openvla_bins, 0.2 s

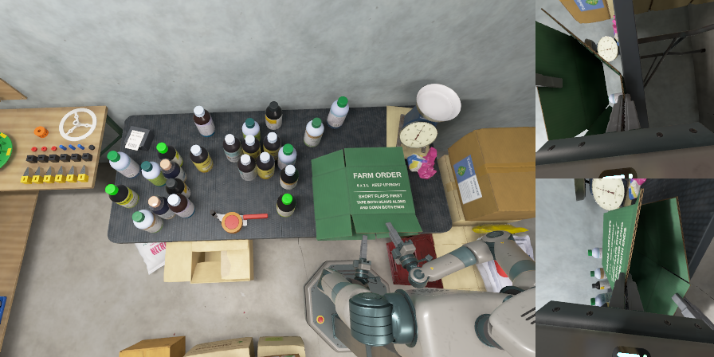R 572 224 1353, -19 -72 67, 3 68 73, 3. L 511 313 1507, 19 -93 32, 2 32 95, 3. Base. Camera 2279, -2 -32 -95

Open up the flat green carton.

106 123 112 128 128 128 0 134 128 128 128 128 128 0 128 128 128
